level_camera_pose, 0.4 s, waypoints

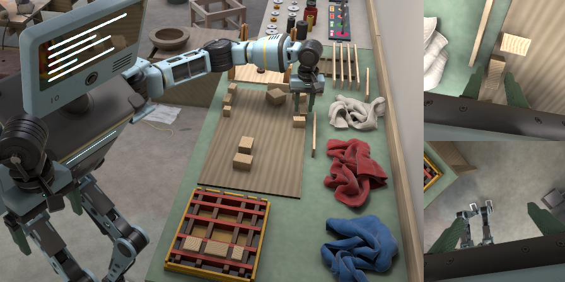R -308 658 566, 0 100 0, -60 0 -80, 110. L 313 880 1292, 1 100 -1, -100 1 6, 36. Base. Camera 930, 0 62 78, 100 1 0
R423664392500600500440500420110 L578720573501600499400501506036 B500500500

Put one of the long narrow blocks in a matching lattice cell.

R423664391 L578721573501600499400501506000
